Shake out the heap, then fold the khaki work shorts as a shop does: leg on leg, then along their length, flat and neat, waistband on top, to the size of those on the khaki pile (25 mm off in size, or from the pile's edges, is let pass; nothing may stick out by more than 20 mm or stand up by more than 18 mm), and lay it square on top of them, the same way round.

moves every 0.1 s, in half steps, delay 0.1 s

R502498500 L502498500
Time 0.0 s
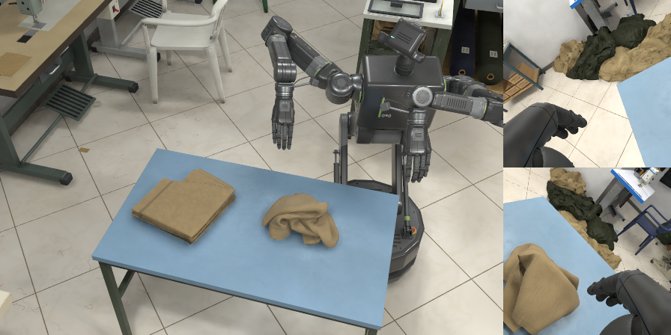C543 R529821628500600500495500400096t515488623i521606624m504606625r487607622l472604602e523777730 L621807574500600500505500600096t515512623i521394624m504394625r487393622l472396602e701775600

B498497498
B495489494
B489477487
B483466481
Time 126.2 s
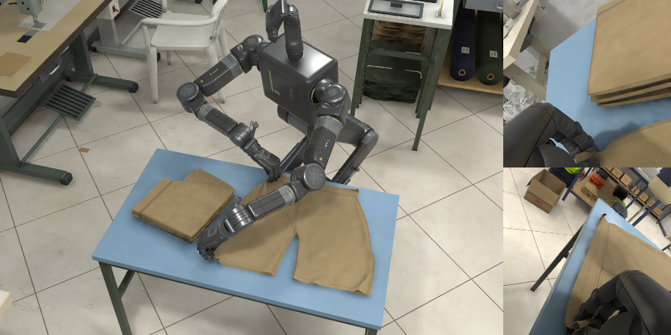C543 R516883641507600497593493465000t513547621i523556625m502558625r487552622l472553610e437836705 L462881548500600500600500493000t518455622i522442626m505446624r488451622l472449609e546838592

R502482500 L514456499
R504480501 L518454499
R504480503 L518452499
R506480503 L521452498
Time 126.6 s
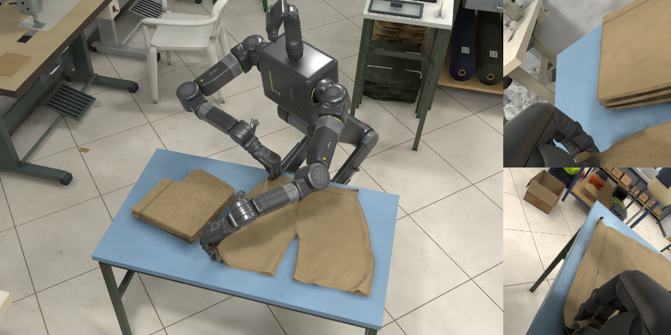C543 R517880641507600497593493465000t513547621i523556625m502558625r487552622l472553610e437834704 L466873548500600500600500493000t518455622i522442626m505446624r488451622l472449609e549836590

R504480501 L523450496e517478487
R506478501 L525448497500502502500e523480486
R506478501502498502500r500499499 L527446495501502504500
R506478501 L529448497501502506500
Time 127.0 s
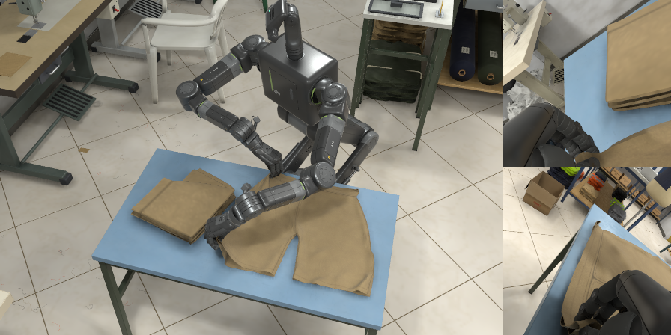C543 R518876641507600497593493465000t513547621i523556625m502558625r487552622l472553610e437832703 L470863546499600500600501492000t518455622i522442626m505446624r488451622l472449609e553833588

R506478499502498502500e503478486 L531444496501502506500
R508478501 L533446496501502506500
R508478501499498504500 L531446496501502506500
R508480500 L533448496501502506500
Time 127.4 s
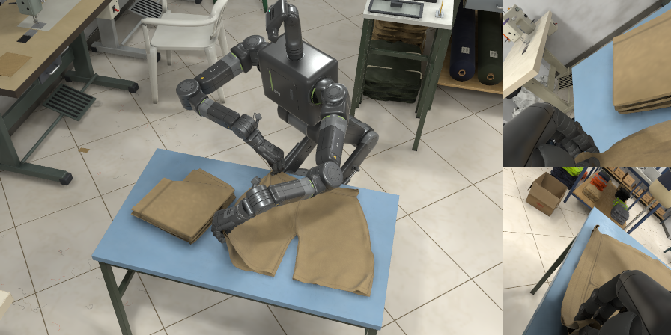C543 R519872640505600499594495466000t513547621i523556625m502558625r487552621l472553610e437829701 L476853545494600501599506491000t518455622i522442626m505446624r488451622l472449609e559830586

R508480500501500504500 L534450494501502506500
R508480500502500502500 L534452494501500506500
R508480500502498502500 L533452496501500506500
R508482500 L533454496499502506500
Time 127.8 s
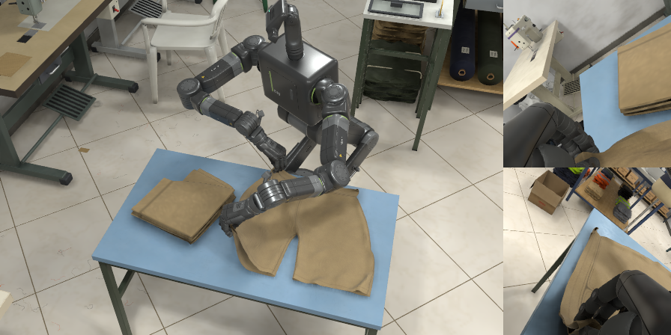C543 R520869640503600499594497467000t513547621i523556625m502558625r487552621l472553610e438826698 L483844543490599501599510490000t518455622i522442626m505446624r488451622l472449609e564828584

R508484501500498502500 L531458496499502506500
R508484501 L529460495
R508484501500500502500 L529464497501500504500
R508486500502500502500 L527466497501502504500
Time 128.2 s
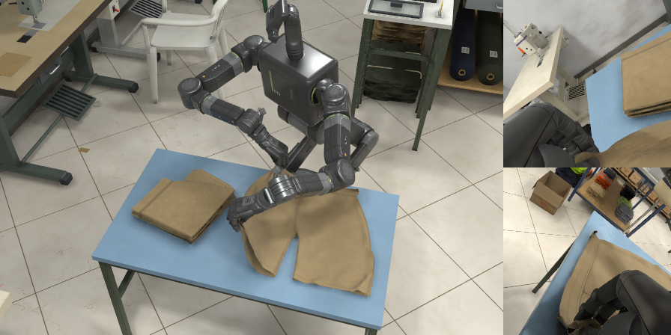C543 R522866639501600499595498468000t513547621i523556625m502558625r487552621l472553610e440824696 L489836542487599501599513490000t518455622i522442626m505446624r488451622l472449609e568826583

R506488499 L525470497501502504500
R506488501 L523472496
R504490503500498502500 L520476500499500504500
R504492503 L512484502
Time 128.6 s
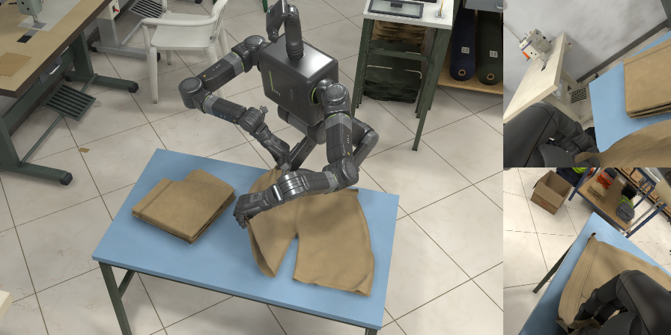C543 R523864639500600500595500468000t513547621i523556625m502558625r487552621l472553610e441822694 L494831541484599502598516489000t518455622i522442626m505446624r488451622l472449609e571824583

L506492503
hold
hold
hold
hold
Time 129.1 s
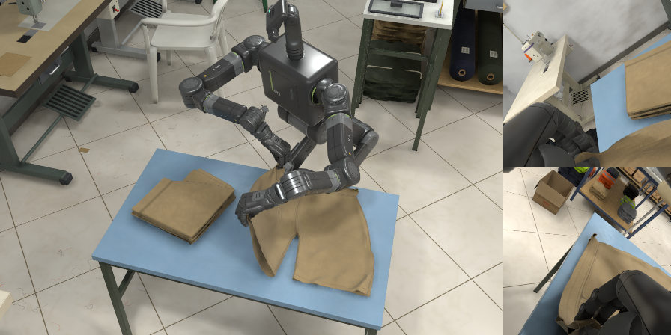C543 R523863639500600500595500469000t513547621i523556625m502558625r487552621l472553610e441821694 L495829541483598502598517489000t518455622i522442626m505446624r488451622l472449609e572824583

R499498504 L499496504
L499494506
hold
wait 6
B498503500
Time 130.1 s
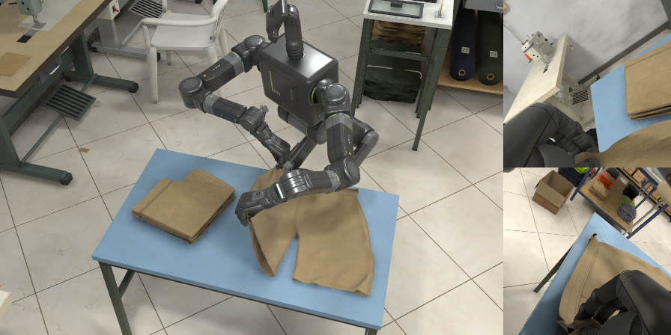C543 R523863639500600500595500469000t513547621i523556625m502558625r487552621l472553610e441821694 L494829541483598502598517489000t518455622i522442626m505446624r488451622l472449609e572824583

B493511500
B486523500
B479534500
B473543500
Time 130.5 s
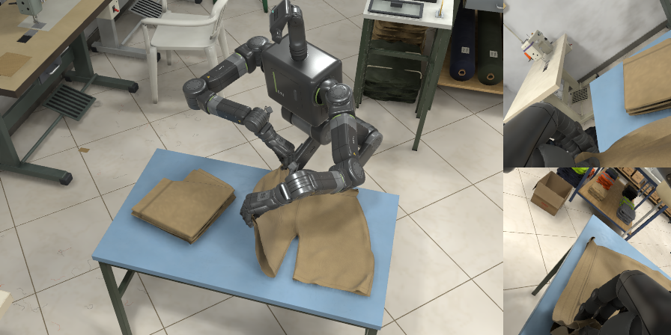C543 R530863637500600500595500469000t513547621i523556625m502558625r487551621l472553610e446821692 L501829539483599502598517489000t518455622i522442626m505446624r488451622l472449609e577824581

B468549500
B467551501
B467552501
B468551500
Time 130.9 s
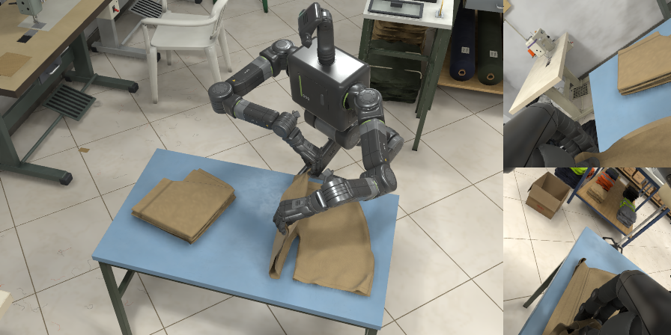C543 R555863630499600500595501469000t513547621i523556625m502558625r487551621l472553610e469821685 L527829531483598502598518489000t518455622i522442626m505446624r488451622l472449609e600824574

L495498503 B470547500
B474540500
B480531500
B487520500
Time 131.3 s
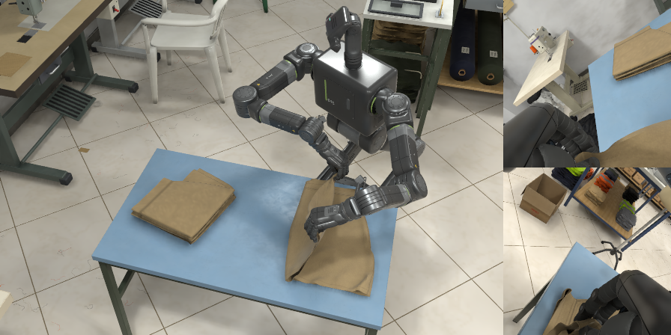C543 R577863623499600500595501469000t513547621i523556625m502558625r487551621l472553610e492821679 L548829525482598502598518489000t518455622i522442626m505446624r488451622l472449609e623824567

B494510500
hold
hold
hold
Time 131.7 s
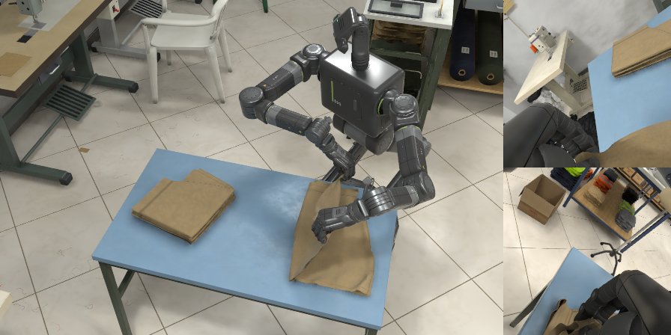C543 R580863622500600500595500469000t513547621i523556625m502558625r487551621l472553610e498821677 L552829524483599502598517489000t518455622i522442626m505446624r488451622l472449609e629824565

hold
hold
hold
hold
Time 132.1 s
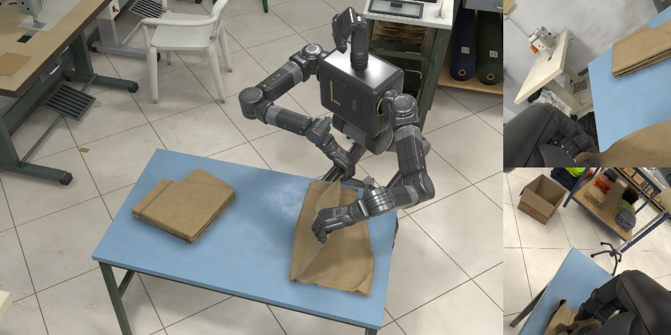C543 R581863622500600500595501469000t513547621i523556625m502558625r487551621l472553610e498821677 L552829524483598502598517489000t518455622i522442626m505446624r488451622l472449609e629824565

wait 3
R502498502
hold
hold
R504500503 L510502500
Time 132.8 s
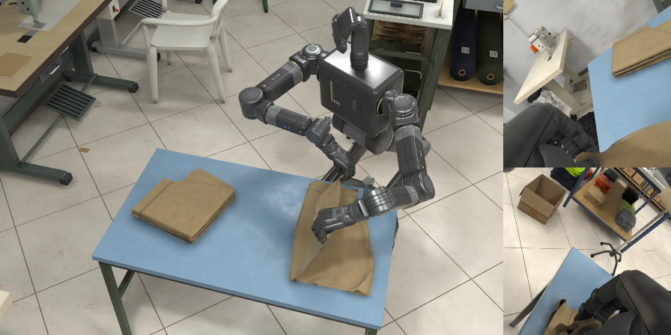C543 R581863622500600500595500469000t513547621i523556625m502558625r487551621l472553610e498821677 L552829524483598502598517489000t518455622i522442626m505446624r488451622l472449609e629824565

R506502501 L521508498
R508504501 L529514495
R508504501 L530516493
R508506501 L532518492
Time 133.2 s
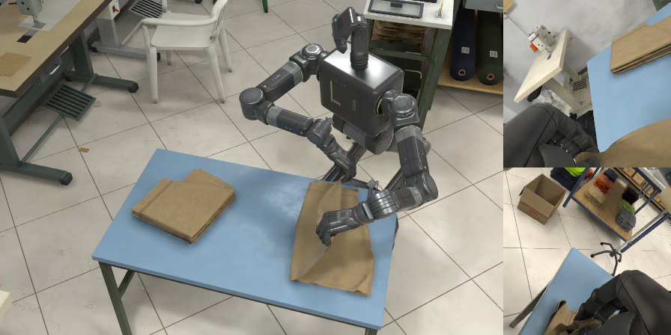C543 R582864622500600500595500469000t513547621i523556625m502558625r487551621l472553610e499822676 L556832523483598502598517489000t518455622i522442626m505446624r488451622l472449609e632825566

R508506501 L534520492
R508508501 L536522493
R510508502 L538526491
R510510500 L538530491
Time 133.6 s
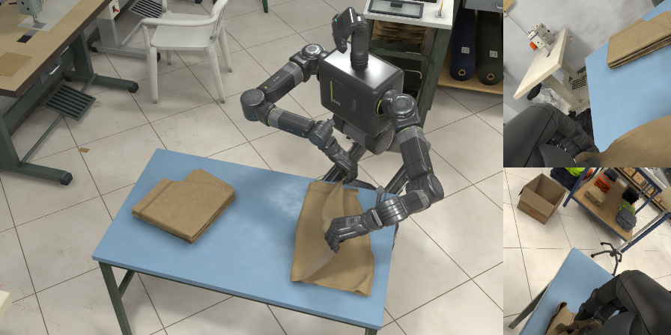C543 R583866621500600500595500469000t513547621i523556625m502558625r487551621l472553610e500823675 L563837520483598502598517489000t518455622i522442626m505446624r488451622l472449609e637827566

R510510500 L538532491
R508512500 L536534491
R508512501 L536536491
R508512501500500502500 L536540493500500500500
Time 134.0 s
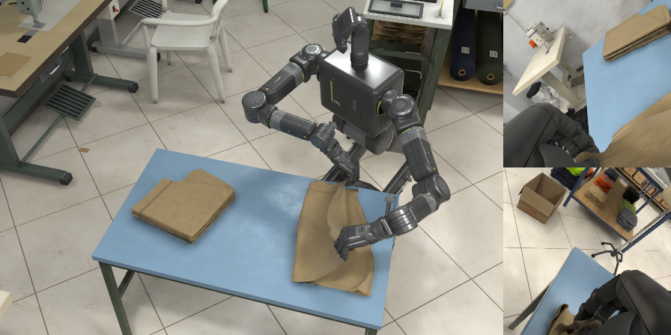C543 R585869621500600500595501469000t513547621i523556625m502558625r487551621l472553610e501824674 L570844518483598502598517489000t518455622i522442626m505446624r488451622l472449609e643830568

R508512501500498502500 L532540494500500502500
R508514500501496506500 L532542494501500506500
R508514500502496509500 L532544492500500508500
R508514500502494511500 L530546493500500510500
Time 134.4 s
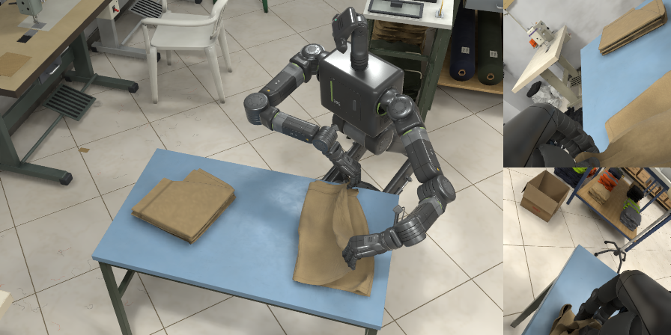C543 R587872620497600501596503471000t513547621i523556625m502558625r487551621l472553610e503825673 L577853516480598502597520489000t518455622i522442626m505446624r488451622l472449609e649833570

R508514501502494509500 L528546493500500510500
R506516501500494508500 L525546495500500510500
R506514501500496508500 L523546494500500508500
R506514501502496509500 L521546496500500508500
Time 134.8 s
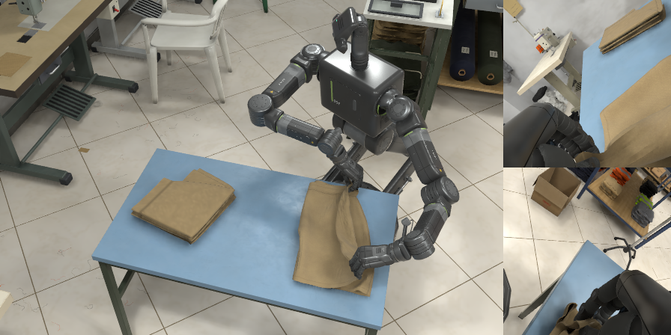C543 R588875620490600502596510475000t513547621i523556625m502558625r487551621l472553610e506825670 L582863514473596502596527489000t518455622i522442626m505446624r488451622l472449609e653838572

R504514501502496509500 L519546497500500508500
R504514503500494508500 L517544497500500508500
R504512503500496508500e516508491 L514540499501500506500
R504512503501496506500e518516491 L510536500501500506500
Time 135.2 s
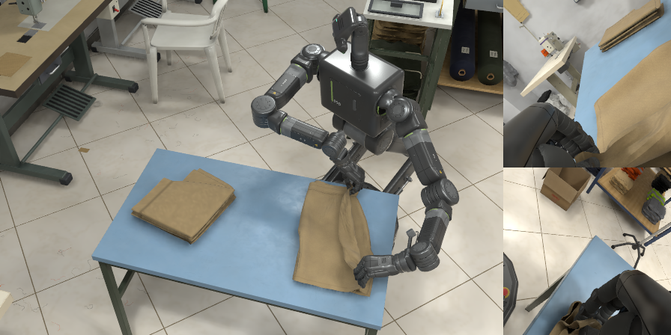C543 R589878620485599503596516478000t513547621i523556625m502558625r487551621l472553610e509824667 L586872513468595503594533489000t518455622i522442626m505446624r488451622l472449609e655842574

R504510503501496506500e516520493 L510534500501500506500
R502510502501496506500 L508530500501500506500
R502508500 L506526501501500504500
L504516503
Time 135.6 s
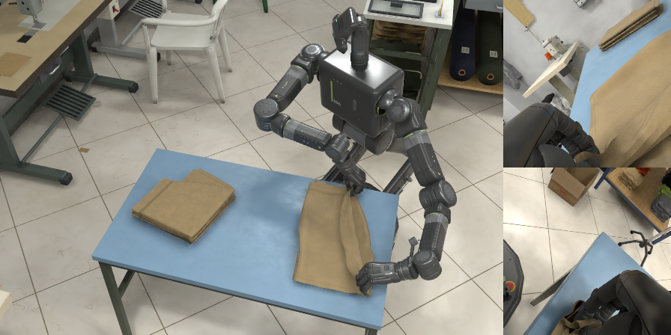C543 R589881620480598504596520480000t513547621i523556625m502558625r487551621l472553610e512827666 L587879512464593504592537490000t518455622i522442626m505446624r488451622l472449609e654845576

L502504502
hold
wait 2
R499498504499502496500t507530482i496478490m502488495 L501498504499500496500t503468481i498526488l500499500
R499498504498502489500t505515493i497487495m502493497r500503500l500503500 L501498504498500491500t500483492i498516493m499504498r500496500l500496500
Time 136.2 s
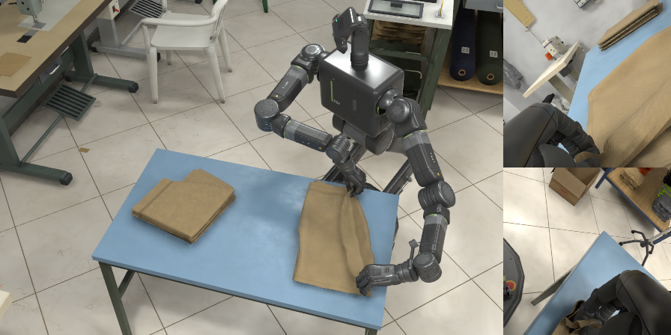C543 R589881620480598504596520480000t513547621i523556625m502558625r487551621l472553610e512827665 L587881512463593504592537490000t518455622i522442626m505446624r488451622l472449609e653846576

R501500504496502487500t503494501i498499499m502500499r500508500l500505500 L501498504498500487500t498504501i499503498m499496501r500492500l499491500e505486495
R501500504497504485500t502488503i498502500m501500500r500507500l500507500 L499496504498500487500t498509502i501501499r500492500l500495500
R501498504497504485500t503482504i498507500m501504500r500509500l500507499 L499498504498500487500t498516503i501496499m500491501r500492499l500494500
R499500506497504485500t503487503i499504500m501502500r500503500 L501498506498500489500t498512502i501499499m500496500r500496500
